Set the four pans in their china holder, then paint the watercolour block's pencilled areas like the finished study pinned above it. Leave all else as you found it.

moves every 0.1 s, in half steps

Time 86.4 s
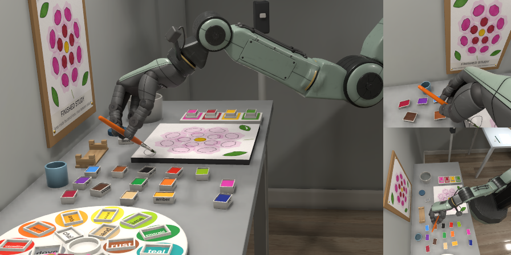C517 R464584529468582452418502558005t520542649i531566650m508568649r486552568e587572558

R495500474
R491500478
R488500493
R486500509
R485498519
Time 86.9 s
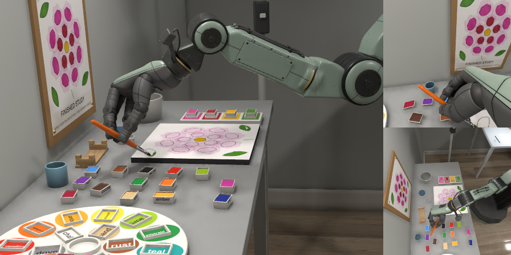C517 R461584526468582452418502558005t521542649i531566650m508568649r486552568e585570556

R485500523t503518494m499495498
R489500525
R493500524
R499500526
R503500526
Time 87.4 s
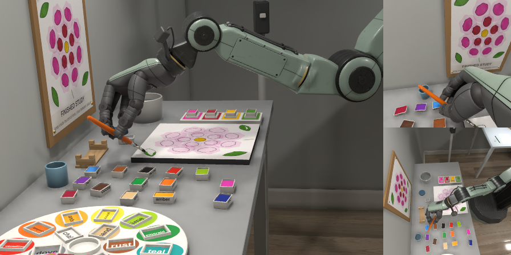C517 R458584532468582452418502558005t520542649i531566650m507568649r486552568e583569559

R507500522
R509500516
R512502503
R517500489
R517500479
